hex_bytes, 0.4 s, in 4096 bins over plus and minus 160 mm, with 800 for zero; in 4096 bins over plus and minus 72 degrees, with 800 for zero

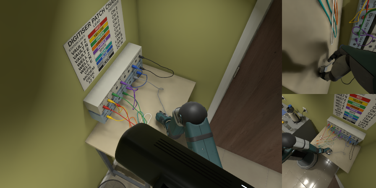R 108 1141 628, 38 66 65, -86 0 51, 28, tips 15 17 124, 15 77 125, 6 44 75. Base. Camera 2004, -3 82 57, 100 4 0

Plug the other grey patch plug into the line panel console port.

8A68F57417CC8007D1B60800800800800800800800800800800800800
